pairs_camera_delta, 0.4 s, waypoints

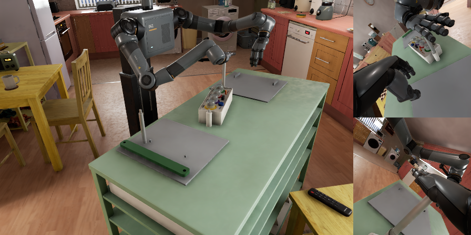R 261 -276 1425, 26 56 79, 37 -81 45, 28, tips 58 103 74, 33 143 96, 6 153 102, -22 144 97. L 442 -310 1436, 5 87 49, 49 -45 75, 43, tips 16 -17 124, 26 -76 125, 6 -76 124, -13 -40 66. Base. Camera 1512, -5 -87 -49

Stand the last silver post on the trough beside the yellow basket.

R: position x=-12 y=-44 z=-36 rotation rx=-0.7 ry=+0.9 rz=+1.7 grip=+1 thumb thumb_x=+0 thumb_y=+0 thumb_z=+1 index index_x=+0 index_y=+0 index_z=+0 ring ring_x=+0 ring_y=+0 ring_z=+0 | L: position x=+0 y=+0 z=+0 rotation rx=+0.0 ry=-0.1 rz=+0.0 grip=+1 thumb thumb_x=+0 thumb_y=+0 thumb_z=+0 index index_x=+0 index_y=+0 index_z=+0 ring ring_x=+0 ring_y=+0 ring_z=-1 | base forward=+0 left=+0 turn_left=+0.0
